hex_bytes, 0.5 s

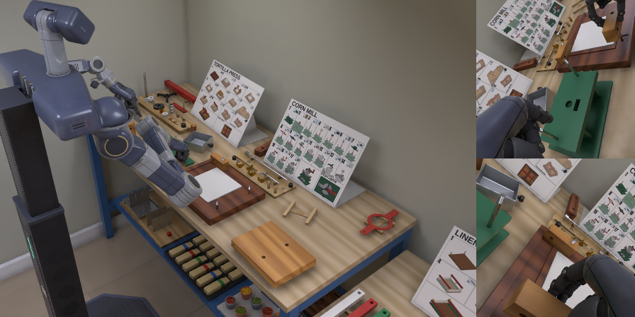R -230 1043 1568, 0 100 0, 78 0 62, 26, tips 15 26 124, 23 66 125, 7 66 125, -10 43 56, -22 42 51. L -463 966 1831, 0 100 0, -99 0 12, 71, tips 15 13 123, 15 -103 125, 6 -44 74, -10 -40 66, -22 -39 60. Base. Camera 1172, 1 54 84, 100 -1 0

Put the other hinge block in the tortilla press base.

8157FD846800800800E3E80080080080080080080080080080080080080080080080080080080080080042C800800800800800800800800800800800800800800800800800800
